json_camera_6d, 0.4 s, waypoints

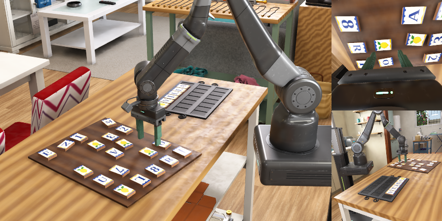R -54 91 1611, 2 90 44, -77 -27 59, 64. Camera 834, -2 -90 -43
{"arm": {"position": [-0.054, 0.091, 1.611], "rotation": [-0.643, 0.351, -0.680, -0.765, -0.267, 0.586], "gripper": 0.064}}

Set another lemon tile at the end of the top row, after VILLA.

{"arm": {"position": [-0.058, 0.112, 1.599], "rotation": [-0.654, 0.344, -0.674, -0.756, -0.264, 0.598], "gripper": 0.064}}
